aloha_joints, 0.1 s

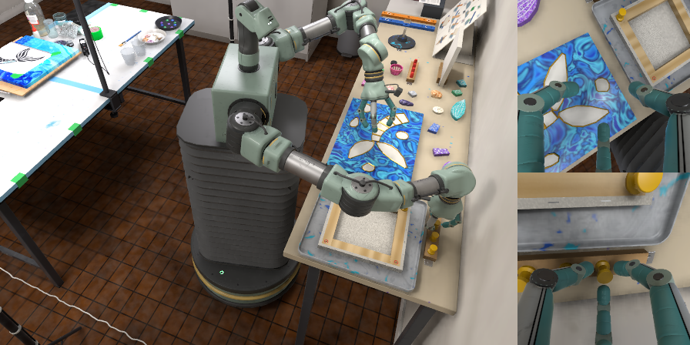R joints 85 31 -83 57 -122 98 129, 663 -256 45, 11 13 -98, 68 71 17, 30, tips 0 -23 146, 20 11 147, -20 12 146. L joints 106 33 -92 119 -108 76 -35, 459 17 190, 22 -41 -89, -24 -90 36, 70, tips 0 43 147, 37 -22 147, -37 -22 147. Torso joints 300. Base. Camera 213 -1077 1074, -10 68 -73, 99 14 0
[1.857, 0.573, -1.605, 2.069, -1.881, 1.321, -0.607, 0.49, 0.000, 0.043, 0.147, 0.037, -0.022, 0.147, -0.037, -0.022, 0.147, 1.479, 0.543, -1.448, 0.997, -2.132, 1.713, 2.247, 0.21, 0.000, -0.023, 0.146, 0.020, 0.011, 0.147, -0.020, 0.012, 0.146, 0.300, 0.000, 0.000, 0.000]

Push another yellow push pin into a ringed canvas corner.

[1.858, 0.574, -1.605, 2.070, -1.881, 1.321, -0.606, 0.50, 0.000, 0.044, 0.147, 0.037, -0.022, 0.147, -0.037, -0.022, 0.147, 1.461, 0.543, -1.444, 0.997, -2.134, 1.694, 2.256, 0.21, 0.000, -0.022, 0.146, 0.020, 0.011, 0.147, -0.020, 0.011, 0.146, 0.300, 0.000, 0.000, 0.000]
